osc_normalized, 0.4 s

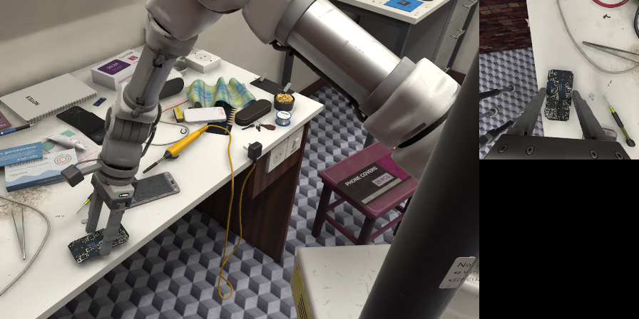R 297 474 786, -18 30 -94, 85 52 0, 54. Camera -256 306 1427, 77 -12 -63, -10 -99 7

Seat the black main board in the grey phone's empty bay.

[0.431, -0.200, 0.114, 0.001, -0.003, -0.100, -0.24]
